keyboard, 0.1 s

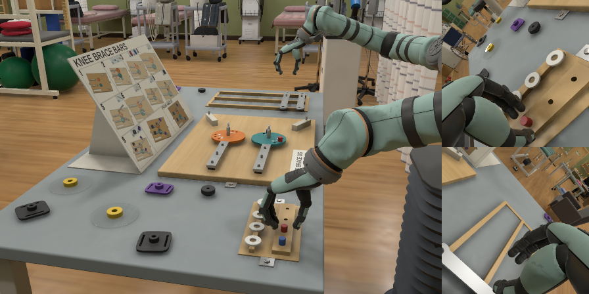R 226 312 1469, 0 100 0, -97 0 22, 34, tips 12 16 104, 18 62 105, 3 63 105. L 109 402 647, 0 100 0, 98 0 -21, 24, tips 13 -21 104, 20 -58 106, 5 -58 105. Base. Camera 432, 0 37 93, 100 1 0

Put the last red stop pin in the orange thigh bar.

-
